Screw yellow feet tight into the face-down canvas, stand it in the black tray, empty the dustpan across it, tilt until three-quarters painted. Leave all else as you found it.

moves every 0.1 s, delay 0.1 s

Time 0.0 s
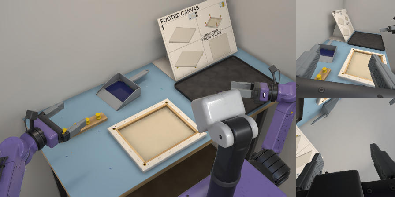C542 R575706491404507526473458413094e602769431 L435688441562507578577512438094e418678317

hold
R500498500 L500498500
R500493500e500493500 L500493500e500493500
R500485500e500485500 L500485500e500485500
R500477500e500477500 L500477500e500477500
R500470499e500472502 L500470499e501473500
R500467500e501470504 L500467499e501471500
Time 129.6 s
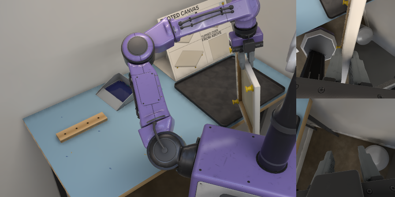C542 R682709461520584551585511449048e663612365 L585666472521598500598479499017e497633454

B515499440
B513499449
R499499500 B510499460
R499499500 L498498499 B507500473
R498499501 B503500485
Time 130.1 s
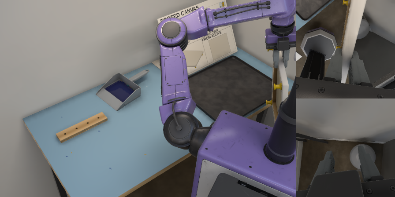C542 R703709443529584546575511434048e666612353 L609666472520598496596479481017e517633469

R497499501 L496498500 B502500498
B505500512
B512500526
R500501503 B518500540
L500501504 B523501553
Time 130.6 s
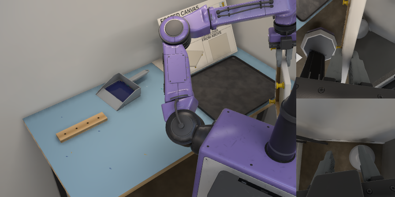C542 R701708449528584547576511436048e668612363 L607665475521598497596479483017e514633470

R500501504 B528501565
R498499502 B532502573
L497499500 B535502578
B537503582
R499500500 B537503582
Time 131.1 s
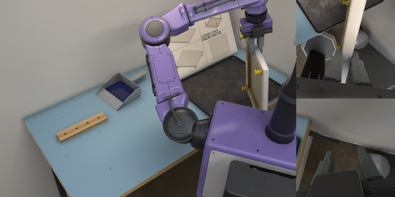C542 R683709494516584552589511456048e671612403 L585666497521598501598479507017e495633469

B537503581
B535502576
B532502570
B527502562
B522501551
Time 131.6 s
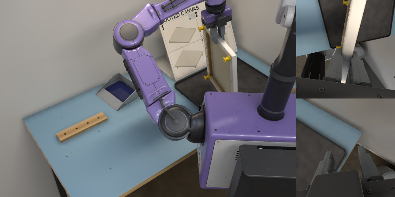C542 R650709537501584554598510481048e663612444 L555666514520598507592479532017e476633462

L501498498 B517501536
R502499498 B511501522
R503499498 L503498498
R503499498 L503498498
hold
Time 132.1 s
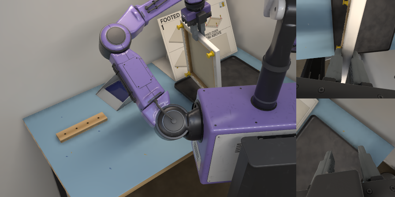C542 R636709550496584554599510491048e659612456 L543666517519598509589479541017e471633460

R501499498
hold
hold
hold
hold
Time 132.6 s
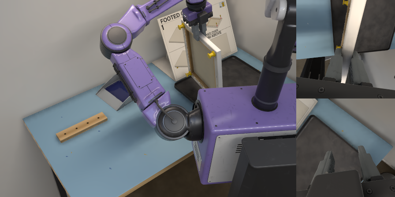C542 R637709549496584554599510491048e660612455 L544666517519598509589479541017e472633460

L502499500
L512500505501499498500
L525502512502498496500
L541504521503496494500
L554505527504495493500
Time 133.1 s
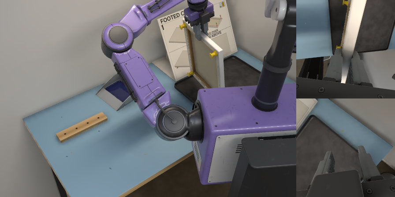C542 R637709549496584554599510490048e660612455 L549666519521597510588476542017e475633463

L561505531505494492500e540503526
L564505532505494492500e544505526
L564505532505493491500e546507525
L564506531505493491500
L563507531505493490500
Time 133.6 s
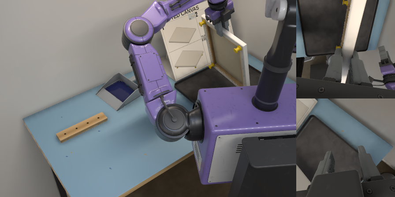C542 R637709549496584554599510490048e660612455 L574669532530593519581464547017e493635473

L559510528506494490500
L543518519506496490500
L524526509507497490500e496515507
L504530499506498491500
L491528493505499492500
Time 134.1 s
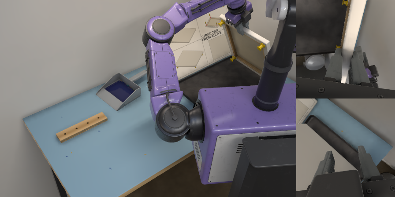C542 R638709549496584554599511490048e660612455 L593677541541586529571450549018e500639477

L486526490504500493500
L485524489504501493500
L484524487505501492500
L481524485506500490500
L476525483508500488500e453519486
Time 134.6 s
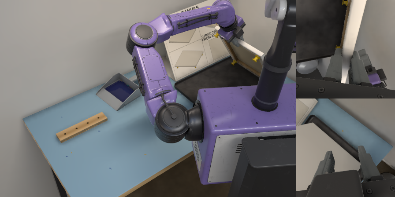C542 R637709549496584554599511491048e660612455 L588688537550579536565439545018e486644475

L472526480509500487500e450524482
L471528479510501486500
L472530479510501485500
L474532480510501485500
L477533481509501486500
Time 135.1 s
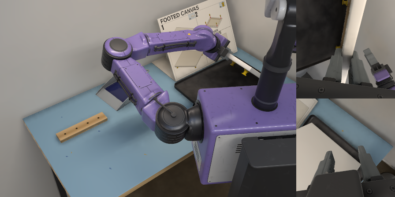C542 R637709549496584554599511491048e660612455 L576699530564561546550421535018e465656466

L480531482508501487500
L484526485507501489500
L489517490
L495509495
hold
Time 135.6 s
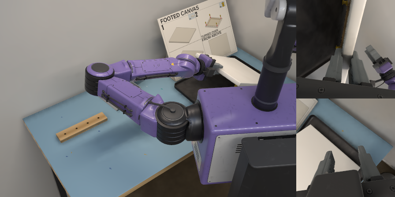C542 R637709549496584554599510491048e660612455 L569710524573544551536410525018e455670458

L501501499500500500500
hold
hold
hold
L497510497500500500533
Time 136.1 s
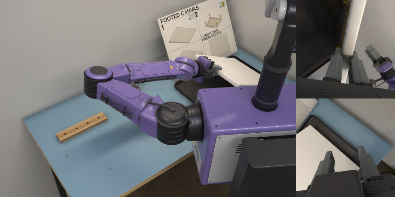C542 R637709549496584554599510491048e660612455 L569710524574544552536410525017e455670458

L493520495
L490531492
L488534492
L490535492
L491534494
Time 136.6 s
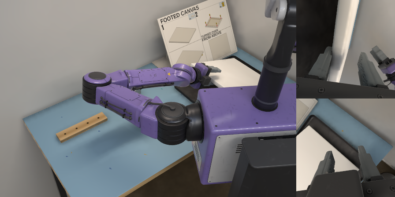C542 R637709549496584554599510491048e660612455 L566720522574544551536410525051e453677455

L493534495
L494533495
L495531496
L496526497
L497521498e501520493
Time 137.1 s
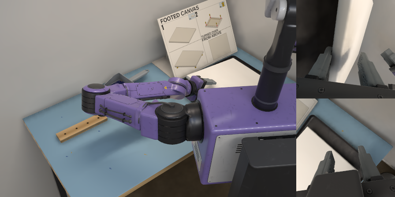C542 R637709549496584554599511491048e660612455 L563734520574544551536410525051e452686452

L497515497
L492507494
L486499490
L479491485
L475487481
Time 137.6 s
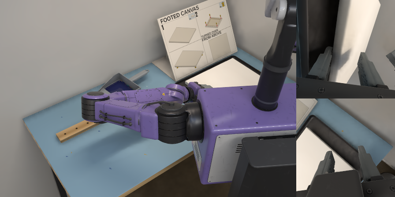C542 R637709549496584554599511491048e660612455 L560738518573544552536410525050e450688447

L475484482
L478483484
L484476488496498497500
L488467492491495493500
L486452495484490488500
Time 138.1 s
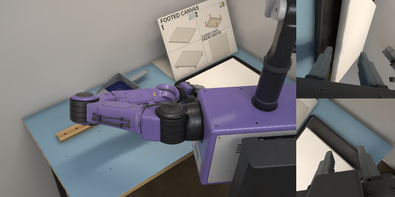C542 R637709549496584554599511491048e660612455 L550730511573544552535410527050e444678437

L481444497479487485500
L471451504477486484500
L463467511478488485500
L454482519479488485500
L445493527477487483500
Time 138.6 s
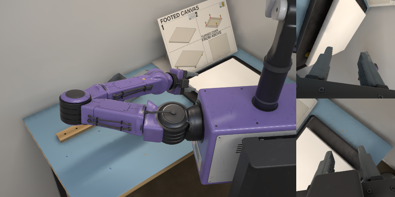C542 R637709549496584554599511491048e660612455 L539713512573545552510418556050e440670426

L438500532476486482500
L433504535474485480500
L432505536473484481500
L431507536472483483500
L432509536470482487500
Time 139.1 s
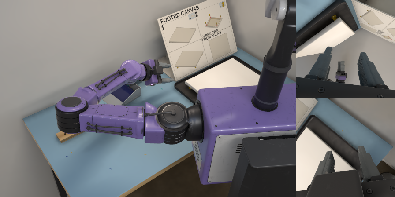C542 R637709549496584554599511491048e660612455 L513713526573545551478445580050e440671423

L434515533466480495500
L439518529462477503500
L449521522459474509500
L457521517460473514500e511480534
L463521513465474518500e515476538
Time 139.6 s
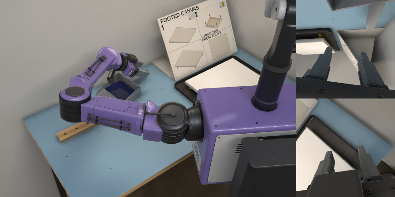C542 R637709549496584554599510490048e660612455 L488720538560567544450489586050e442665434

L466519511471479521500e517478537
L472515509479486521500
L478510507486493518500
L488506504
hold
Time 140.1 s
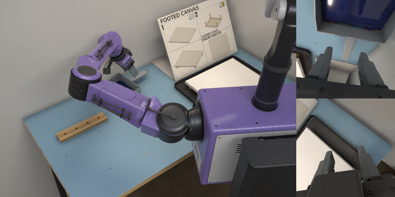C542 R637709549496584554599510491048e660612455 L476726542530591527432501573050e449658446

hold
hold
hold
L500500500
L501501500
hold
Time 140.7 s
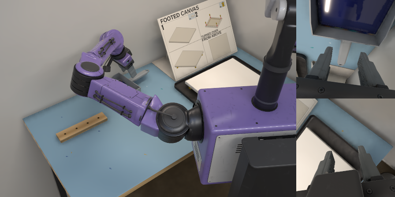C542 R637709549496584554599511491048e660612455 L475727542527593526432500573050e449658447

hold
hold
L504509503499500500494
L507519505
L509527508
L509529508
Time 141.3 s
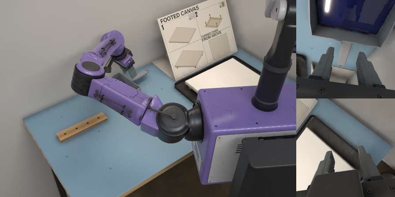C542 R637709549496584554599511491048e660612455 L477730543528593525432501573044e450659450

L508527508
L507523506
L505515504
hold
hold
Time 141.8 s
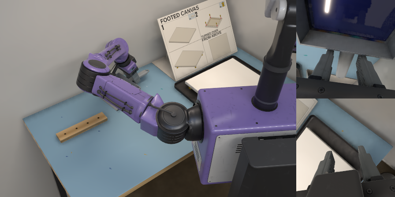C542 R637709549496584554599510491048e660612455 L480740546528593525432501573044e453661454

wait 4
L499500500
hold
hold
hold
L500499500500500501460
L500499500500500501460
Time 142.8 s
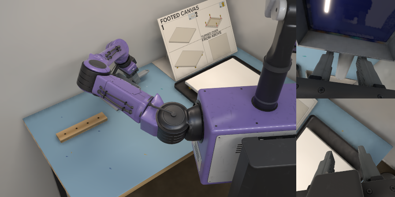C542 R637709549496584554599511491048e660612455 L480740546527593525432500573044e453661454

L500499500500500500467
hold
hold
hold
hold
L501496499499500502500
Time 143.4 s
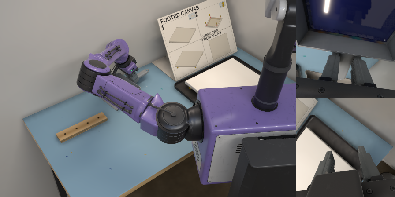C542 R637709549496584554599510491048e660612455 L480740546527593525432500573025e453661454

L501492500498500503500
L501485500497500503500
L501480501497500503500
L501479500
L501482500
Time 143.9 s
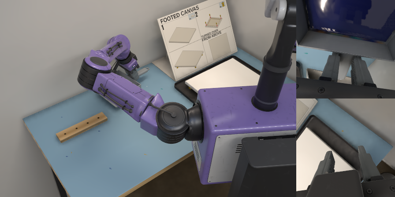C542 R637709549496584554599510491048e660612455 L480735546524594523432500573025e454658455

L500488500
hold
hold
hold
hold
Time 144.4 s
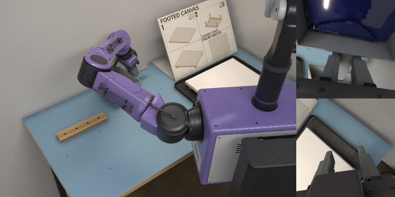C542 R637709549496584554599510491048e660612455 L480732546524595522432500573025e454657454

hold
L508493497499502501500
L516486494499504501500e499497497
L529476490500508501500e499492496
L537471487500511501500
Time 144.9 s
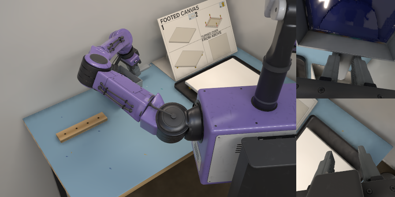C542 R637709549496584554599510491048e660612455 L484728545524595521434500575025e454656454

L547474484500514500500
L554482482499516500500
L559490481499518500500
L561495481500519500500
L562498481500519500500e512495513
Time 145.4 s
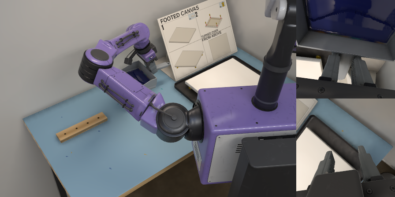C542 R637709549496584554599510490048e660612455 L506721538528595515453500588025e456650455

L562499481500519500500
L562499481499520500500
L562499482500521500500
L562499483500521500500
L563499483500522500500e527499524
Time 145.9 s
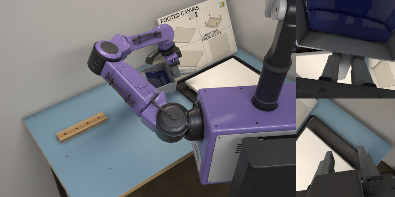C542 R637709549496584554599510490048e660612455 L531721530531595507480500598025e464648463

L563499484500522500500e529502525
L562499485500523500500
L562499487500524500500
L562499489500525500500
L563499491500526500500
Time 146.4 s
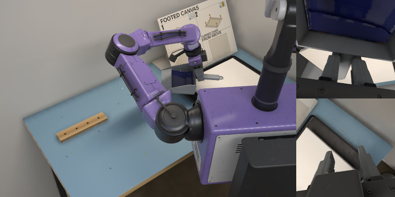C542 R637709549496584554599510490048e660612455 L557721524531595496514500599025e479649473

L563499493500527500500e549511525
L562499495500527500500
L559498497500527499500
L551495500498525496500
L542492503496522493500
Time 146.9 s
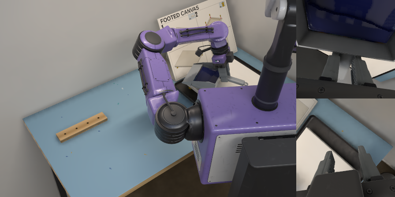C542 R637709549496584554599510490048e659612455 L582721522528594483551501586025e500654483

L530490505495517491500
L519491504495512491500
L509490504495506492500
L501488503494503492500
L497486503493501492500
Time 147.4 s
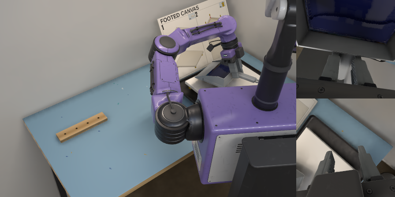C542 R637709549496584554599510491048e660612455 L591717524535589470565500576025e509660485

L495486504493500492500
L495486504493500492500
L495487504493500492500
L495488504494500493500
L496490503495500494500
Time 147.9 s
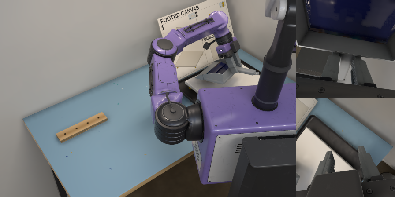C542 R637709549496584554599511491048e660612455 L589711525545580461565500576025e507663485

L496491503496500495500
L497491503497500495500
L496491503497500496500
L497492502497500496500
L498494501
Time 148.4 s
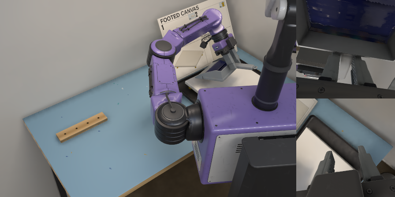C542 R637709549496584554599511491048e660612455 L587708527551575457565500576025e507664485

hold
L501498498499500499500
hold
hold
L500499499
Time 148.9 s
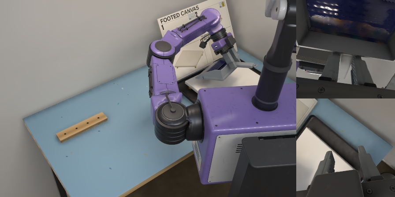C542 R637709549496584554599511491048e660612455 L588707526552573456565500576025e507664485

hold
hold
hold
L502498497500500500500
L504498494500500499500
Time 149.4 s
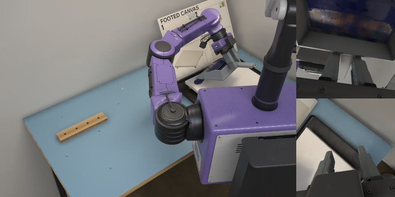C542 R637709549496584554599511491048e660612455 L588707526552573456565500576025e506664485

L505497491499500499500
L505497491499500498500e493504499
L505496491
L505497491499500498500
L506497490498500499500
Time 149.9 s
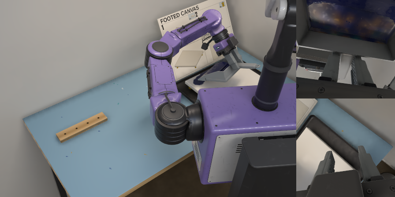C542 R637709549496584554599511491048e660612455 L590706523554571455565499576025e504665485

L506497490498500499500
L506497490498500499500
L505497491499500498500
L505496491499500498500
L505496492498500498500
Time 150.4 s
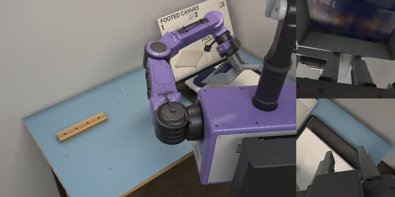C542 R637709549496584554599511491048e660612455 L592705519556569453565500576025e503665485

L505495492498500498500
L505495492498500497500
L504495491498500497500
L504495491498500497500
L504495491498500497500
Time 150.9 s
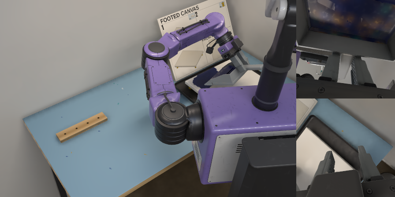C542 R637709549496584554599511491048e660612455 L594703515558565451565500576025e501666485

L504495492498500497500
L505495492498500497500
L504495492497500497500
L504495492497500497500
L503495493497500497500
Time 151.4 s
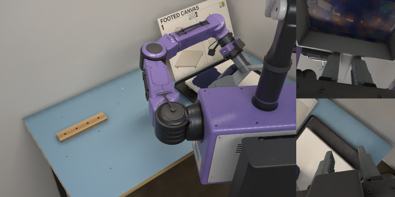C542 R637709549496584554599511491048e660612455 L596701512561560449565500576025e500666484

L503494493497500496500
L502494494497500496500
L502494494496500496500
L502494494496500496500
L502494493496500496500
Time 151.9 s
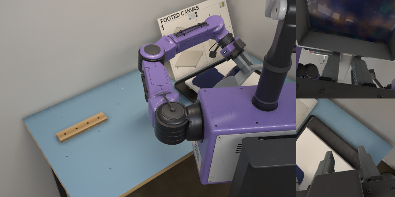C542 R637709549496584554599511491048e660612455 L597699509564554446564500576025e498668484

L502494493497500496500
L502494493497500496500
L502494494497500496500
L501494495496500495500
L500493497495500494500
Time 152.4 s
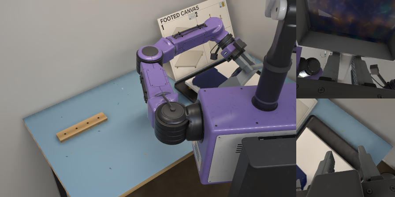C542 R637709549496584554599511491048e660612455 L598696507567548443564500576025e497670484

L498492498494500493500
L498491498494500493500
L497492498494500493500
L498492497494500493500
L498493498494500493500
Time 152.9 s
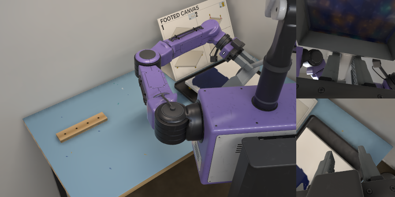C542 R637709549496584554599511491048e660612455 L597693506571536440564500577025e495673484

L498493498494500493500
L497494499494500493500
L496494499494500493500
L495494500494500492500
L493493502493500491500
